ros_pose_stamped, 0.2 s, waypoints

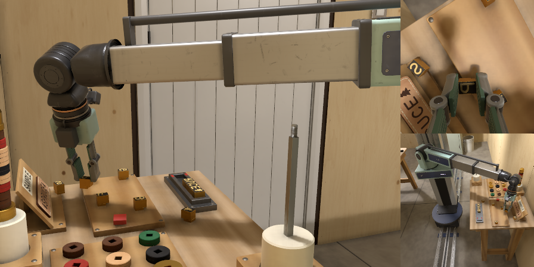R 526 649 845, 29 -16 -94, -48 -88 1, 21. Base. Camera -353 719 1140, 91 -32 -24, -33 -94 0
pose: {position: {x: 0.5256, y: 0.6489, z: 0.8452}, orientation: {x: 0.955, y: -0.245, z: 0.161, w: 0.044}}
gripper: {position: 0.0210}
base: {forward: 0.0000, left: 0.0000, turn_left: 0.000}

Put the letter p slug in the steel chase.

pose: {position: {x: 0.5240, y: 0.5824, z: 0.8631}, orientation: {x: 0.973, y: -0.162, z: 0.161, w: 0.025}}
gripper: {position: 0.0002}
base: {forward: -0.0001, left: 0.0001, turn_left: 0.000}
